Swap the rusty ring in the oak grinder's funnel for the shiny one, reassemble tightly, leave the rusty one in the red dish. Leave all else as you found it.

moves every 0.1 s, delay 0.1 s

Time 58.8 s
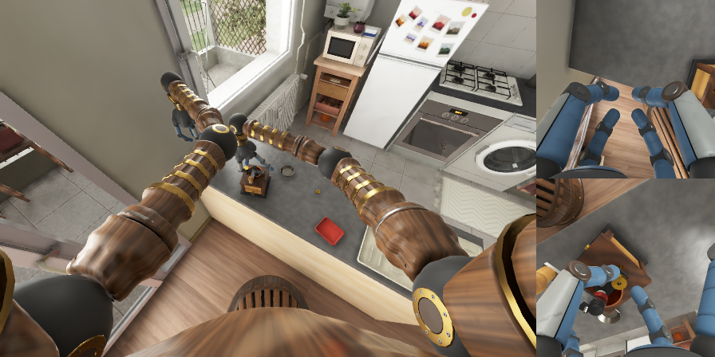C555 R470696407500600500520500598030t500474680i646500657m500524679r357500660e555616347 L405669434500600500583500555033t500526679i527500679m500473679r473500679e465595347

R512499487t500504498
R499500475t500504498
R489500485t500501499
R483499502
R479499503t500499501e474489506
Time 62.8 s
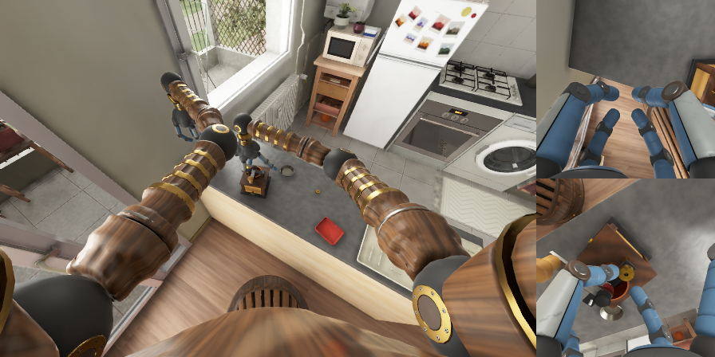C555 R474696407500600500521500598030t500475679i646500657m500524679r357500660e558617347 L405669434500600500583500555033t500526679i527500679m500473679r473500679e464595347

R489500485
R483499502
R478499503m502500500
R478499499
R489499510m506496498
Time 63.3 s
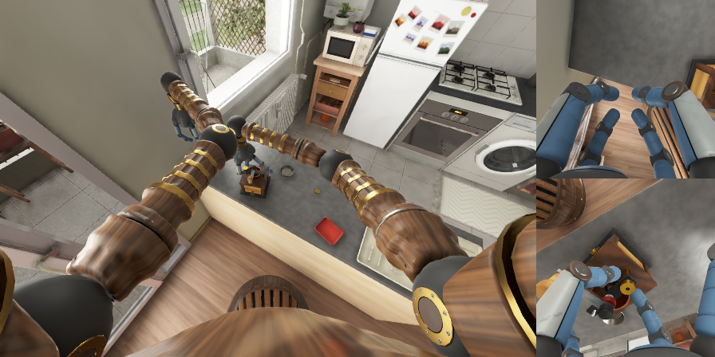C555 R467696403500600500521500598033t500476679i646500657m497528681r357500660e555618346 L405669434500600500583500555033t500526679i527500679m500473679r473500679e464595347

R503498523m503495498
R513498512m500499499
R518499495m499500500e517502499
R523499494e520503499
R524499499t500501500e516502499
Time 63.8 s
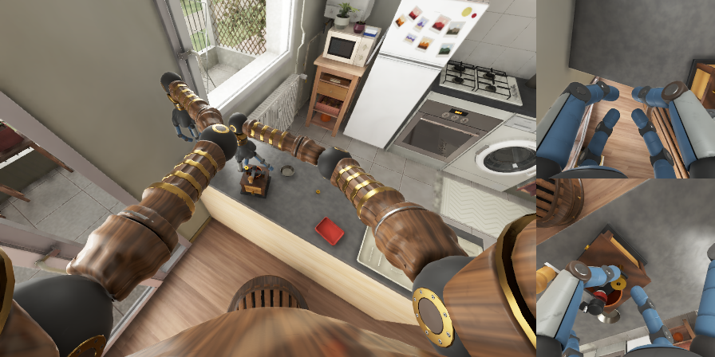C555 R470696407500600500520500598030t500474680i646500657m501524679r357500660e554617347 L405669434500600500583500555033t500526679i527500679m500473679r473500679e465595347

R513500487e512506497
R499500475t500504498e507508495
R489500485t500501499
R483499502
R478499503
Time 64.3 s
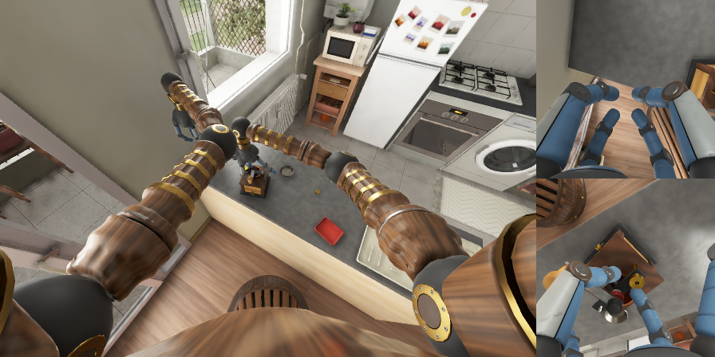C555 R471696403500600500521500598028t500477678i646500657m497525679r357500660e560620345 L404669434500600500583500555033t500526679i527500679m500473679r473500679e463595347

R478499499
R489499510
R503498522m502496498
R513498512m500498499
R518499495m500499500e517503499
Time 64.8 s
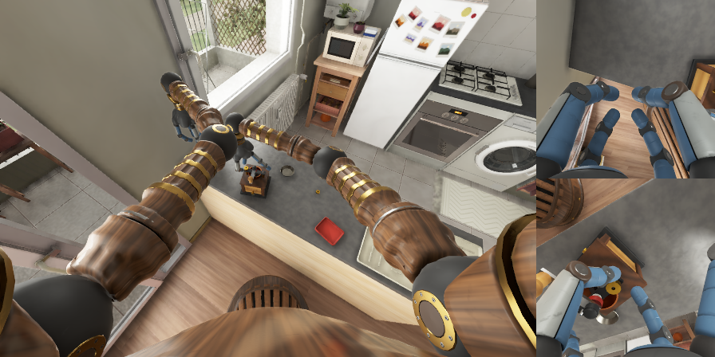C555 R466696409500600499520501598029t500476678i646500657m501524679r357500660e550616347 L405670434500600500583500555033t500526679i527500679m500473679r473500679e465595347

R523499494e521504499
R524499499t500501500e516502500
R513499487t500503499e512505497
R499499475t500504499e507508495
R488500485t500501499
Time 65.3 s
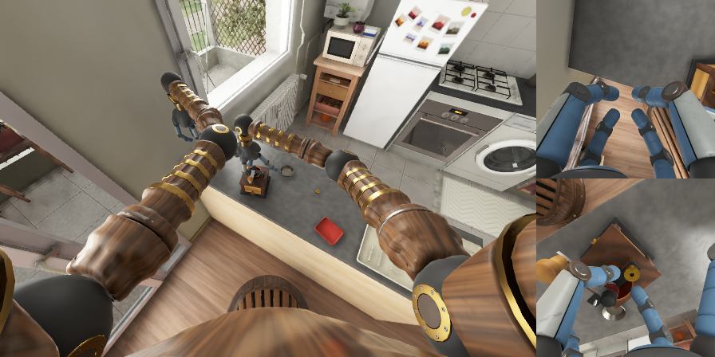C555 R474696404499600500520500598029t500475679i646500657m501524679r357500660e560619346 L405669434500600500583500555033t500526679i527500679m500473679r473500679e464595347

R483500502
R478499503
R478499499
R489499510m504496498
R503499522t500500501m502496498
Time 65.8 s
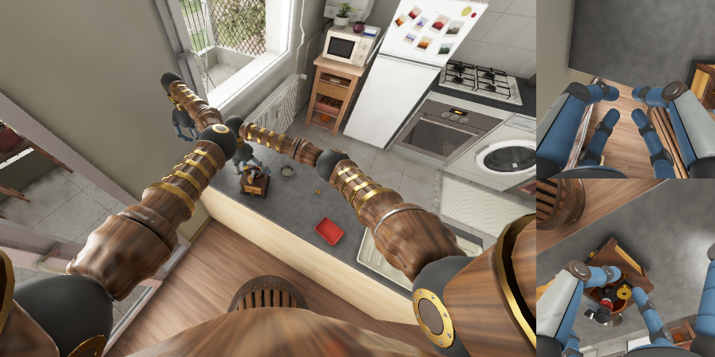C555 R465696404500600499520501598030t500476678i646500657m500526680r357500660e553618346 L405669434500600500583500555033t500526679i527500679m500473679r473500679e464595347

R513498512m500499500
R518498495e516502500
R523499494e520503499
R523499499t500502499e516502499
R513499487e512506497
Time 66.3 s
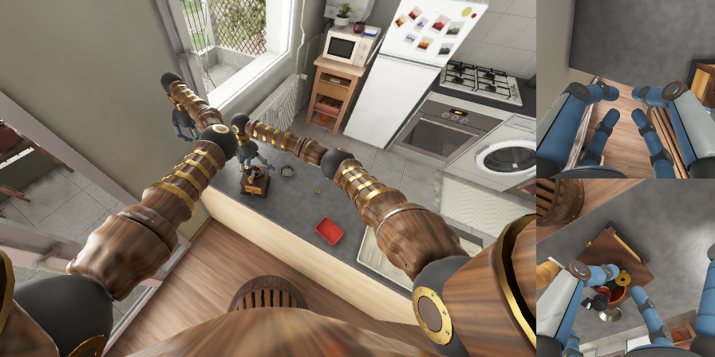C555 R472696408500600500520500598032t500473681i646500657m500524679r357500660e557617347 L405669434500600500583500555033t500526679i527500679m500473679r473500679e464595347

R499500475t500504498e507509495
R488500485t500501499e492502499
R483499502e477493504
R479499503t500499500e473491504
R478499499m504499499e475492503
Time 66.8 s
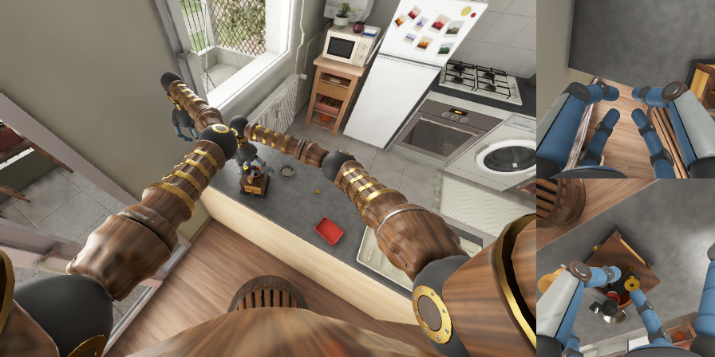C555 R468696404500600500521500598032t500476678i646500657m497528681r357500660e555618346 L405669434500600500583500555033t500526679i527500679m500473679r473500679e464595347

R488499510m505496498
R503499523m502496498
R513498512m500499499
R517498493m499500500
R512499487
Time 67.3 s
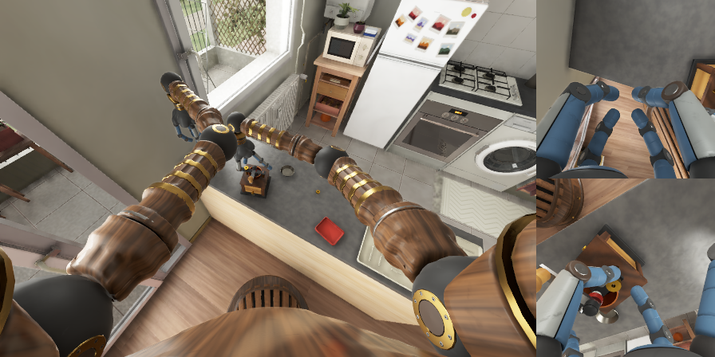C555 R468696408500600499520501598029t500475679i646500657m501524678r357500660e552615347 L405670434500600500583500555033t500526679i527500679m500473679r473500679e465595347

R505499491
R500499494t500501500
hold
R500500499
hold
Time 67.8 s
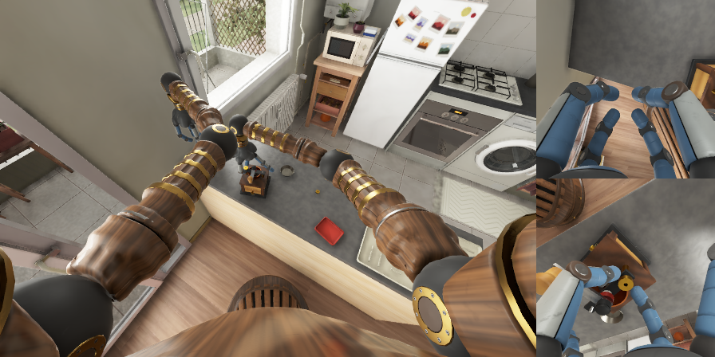C555 R470696405500600500520500598029t500476679i646500657m500524679r357500660e556618346 L405669434500600500583500555033t500526679i527500679m500473679r473500679e464595347

R501499498
R500499495
R498499493
R490499492
R484499494
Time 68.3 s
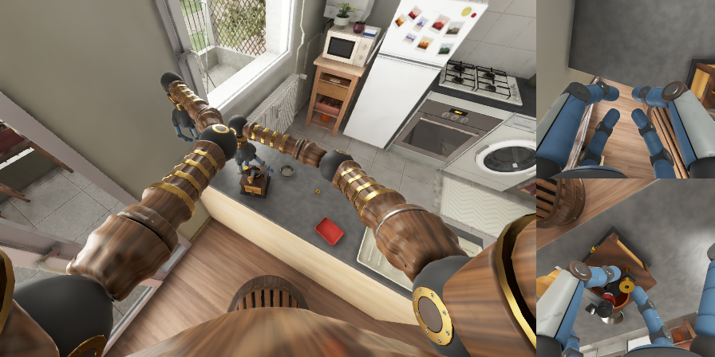C555 R468696404500600500521500598030t500476679i646500657m500525679r357500660e556619346 L405669434500600500583500555033t500526679i527500679m500473679r473500679e464595347

R490499509e481489504
R503499523e484485507
R512498513
R518499495
R523499493
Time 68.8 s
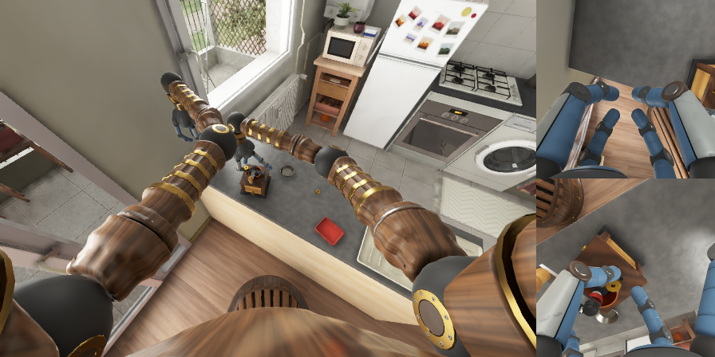C555 R468696408500600499520501598030t500475679i646500657m500525679r357500660e552615347 L405670434500600500583500555033t500526679i527500679m500473679r473500679e465595347

R523499498
R512499487
R498500475t500503499e507507496
R488500485e492499500
R483499502t500500499
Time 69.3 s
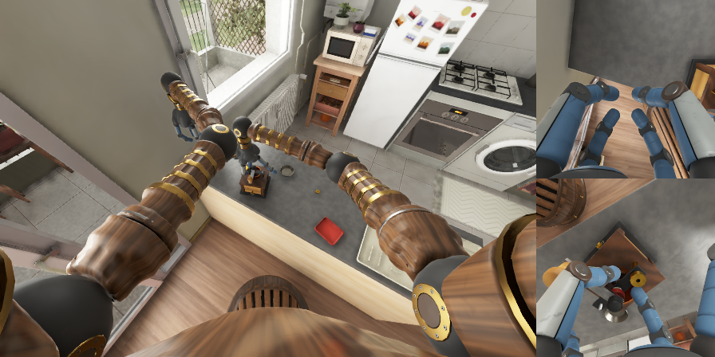C555 R472696402500600500521500598029t500476679i646500657m499525679r357500660e560620345 L404669434500600500583500555033t500526679i527500679m500473679r473500679e464595347

R479499503t500499500
R479499499
R490499510m501495498
R503498523
R513498512m500499500
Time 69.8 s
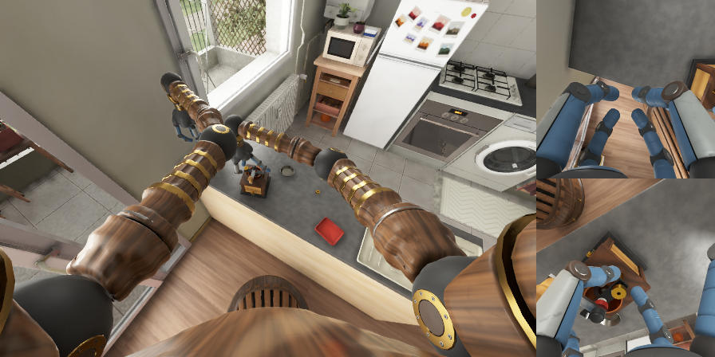C555 R466696408500600499520501598029t500475679i646500657m500524679r357500660e550616347 L405670434500600500583500555033t500526679i527500679m500473679r473500679e465595347

R517499494
R512500488e514505499
R505499490t500502500
hold
hold
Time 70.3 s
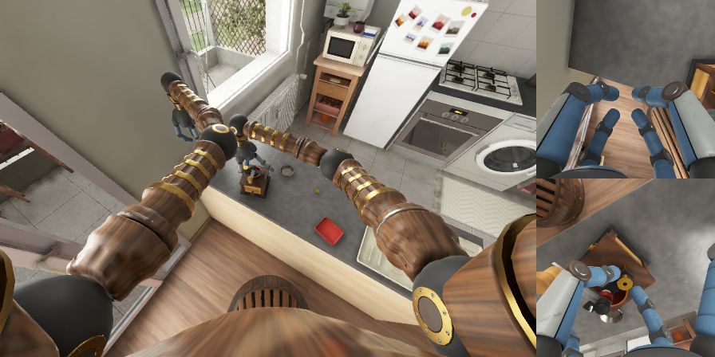C555 R469696406500600500520500598029t500476679i646500657m500524679r357500660e555617346 L405669434500600500583500555033t500526679i527500679m500473679r473500679e464595347

hold
hold
R501499498t500503500m500497500r497500497
R501499498t500506500m500495500
Rm500495500
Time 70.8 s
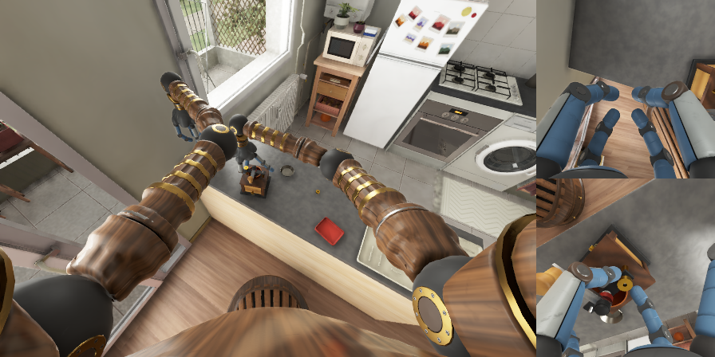C555 R469696405500600500520500598025t500478679i646500657m500523679r357500661e556618346 L405669434500600500583500555033t500526679i527500679m500473679r473500679e464595347

Rt500506500m500494500
Rt500502499m500497499
Rt500505496i498500502m500492495r498500498
Rt500509494i494500505m500487492r502500502
Rt500510494i491500507m500486492r506500505
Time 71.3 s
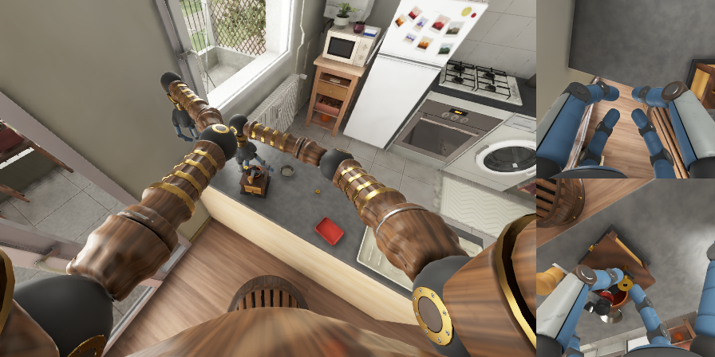C555 R469696406500600500520500598018t500482679i645500658m500519679r359500662e556617346 L405669434500600500583500555033t500526679i527500679m500473679r473500679e464595347

Ri492500506r508500506
R501497498i492500506m500487493r508500506
R501495498i492500506r506500504
R501495499i492500505r506500504
R501495499i492500505r505500503
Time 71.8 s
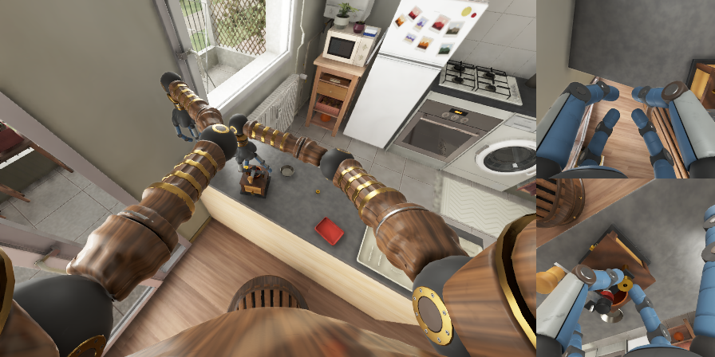C555 R469695405500600500520500598017t500482678i632500669m500519679r369500669e556617346 L405669434500600500583500555033t500526679i527500679m500473679r473500679e464595347

R500495499i492500505r505500503
R500494499i492500505r504500502
R501493498t500509496i493500504r504500502
R501492498i496500502r504500502
R501494499r505500502
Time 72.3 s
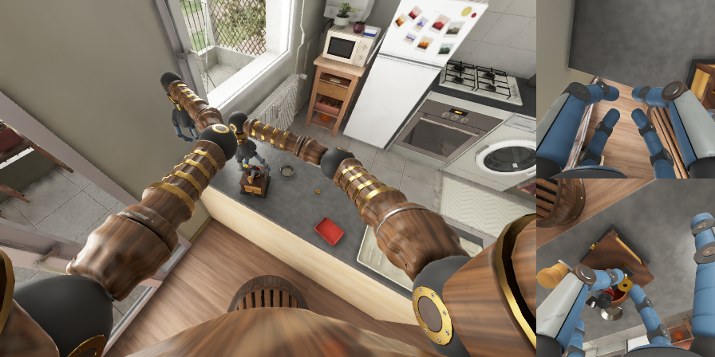C555 R469692405500600500520500598017t500482679i621500675m500519679r376500673e556617347 L405669434500600500583500555033t500526679i527500679m500473679r473500679e464595347

hold
Rt500509495i498500500r504500502
Rr505500502
R501497498i497500501
R501488498500501500500
R503477498500503500500
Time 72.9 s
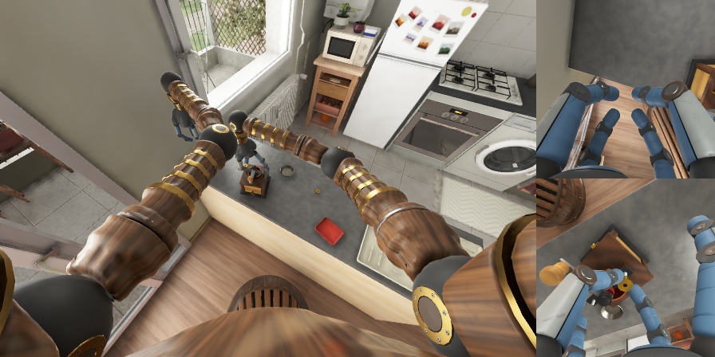C555 R469691405500600500521500598017t500482679i617500676m500519679r384500677e557616347 L405669434500600500583500555033t500526679i527500679m500473679r473500679e464595347

R513469496500504500500e513491504
R527468493500506500500e526493503
R541480490500506500500e537503496
R551493488500506500500e543511490
R555500487499506500500e544513486
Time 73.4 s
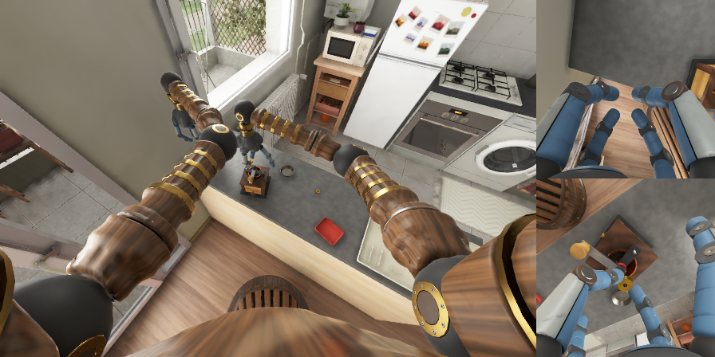C555 R480678403500600501529499596017t500482679i616500677m500519679r385500677e569615347 L405669434500600500583500555033t500526679i527500679m500473679r473500679e464595347

R555500487499505500500e542513483
R554500486499505499500e541512481
R554500486499506499500e539510480
R553501487499506499500e538509479
R553500487499505499500e538506478
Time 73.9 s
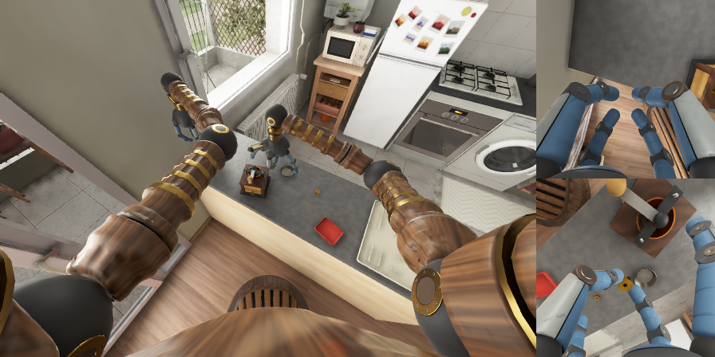C555 R509678397499600501539499592017t500482679i616500677m500519679r385500677e594623336 L404669434500600500583500555033t500526679i527500679m500473679r473500679e464595347

R554500486499505499500e542495481
R554500487499506500500e542492480
R553505487499506500500e536499476
R550512487499505499500e529505473
R541525490499504499500e520510474
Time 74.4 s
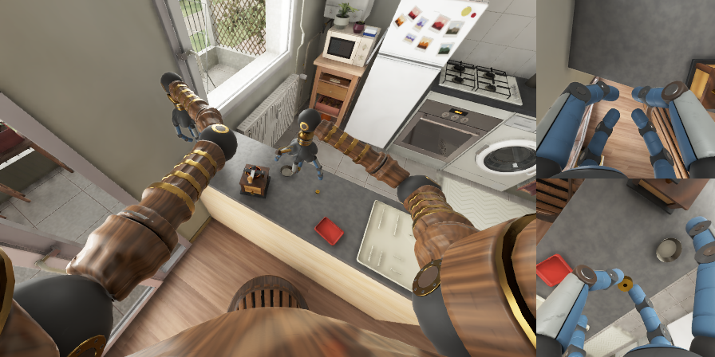C555 R538679391499600501548500588017t500482679i616500677m500519679r385500677e617624323 L404669434500600500583500555033t500526679i527500679m500473679r473500679e463595347

R529538493499503500500e510514477
R516547495e500517483
R505551497500501499500e492517489
R500553498e488516493
R499553499e483521491
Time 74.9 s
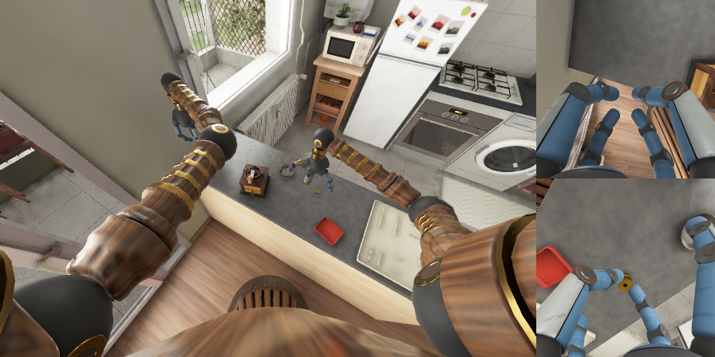C555 R552701388499600499553501585017t500482679i616500677m500519679r385500677e622632310 L404669435500600500583500555033t500526679i527500679m500473679r473500679e463595348

R499552499
R499549498
R499540498
R499531498
R499520499e493504502
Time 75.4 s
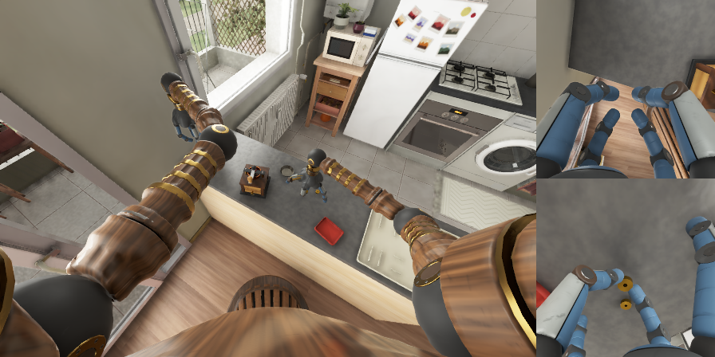C555 R553730388500600499553501585017t500482679i616500677m500519679r385500677e614643304 L404669435500600500583500555033t500526679i527500679m500473679r473500679e463595348

R499512499e496501504
hold
R499500499
hold
hold
Rt500504498m500493497
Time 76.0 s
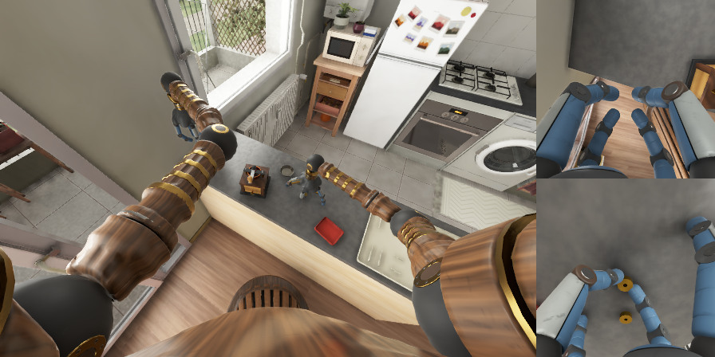C555 R553735388500600500553500585017t500482679i616500677m500519679r385500677e613643305 L404669435500600500583500555033t500526679i527500679m500473679r473500679e463595348

Rt500500499m500499500
Rt500499500m500501500
Rt500499500m500502500
Rt500498500m500503500
Rt500497500m500503500
Rt500492500i512500494m500507500r487500494
